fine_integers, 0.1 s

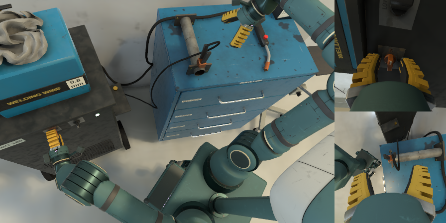R 337 -455 1286, 32 32 -89, 71 -71 0, 76. L 713 147 935, 84 -53 0, 1 1 -100, 41. Camera 275 157 1887, 11 -37 -92, -83 -55 12
33696,-45529,128648,-26711,-11077,-6437,7580,71338,14692,93463,-8727,16142,-16014,4148

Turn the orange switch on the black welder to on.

33678,-45504,128666,-26712,-11080,-6439,7511,70787,15069,93466,-8701,16150,-16006,4000
